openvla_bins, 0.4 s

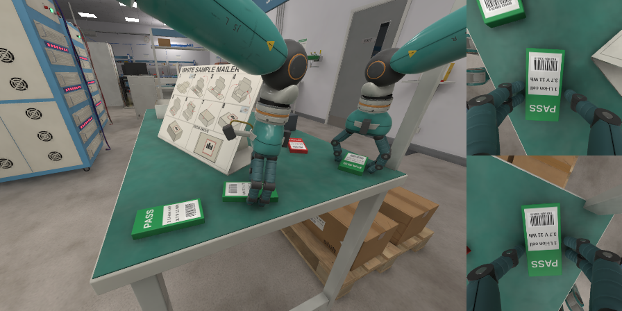R 341 16 479, 9 85 52, 74 29 -60, 62, tips 0 -40 146, 12 38 146, -12 41 146. L 46 68 371, -14 89 43, 1 -43 90, 63, tips 0 41 146, 12 -39 147, -12 -40 147. Base. Head 0 26. Camera 241, 0 -90 -43

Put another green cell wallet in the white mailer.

128 128 128 127 128 127 79 128 128 128 128 128 128 128 127 128 128 129 128 128 128 128 78 128 121 126 128 132 127 128 131 127 128 128 128 128 128
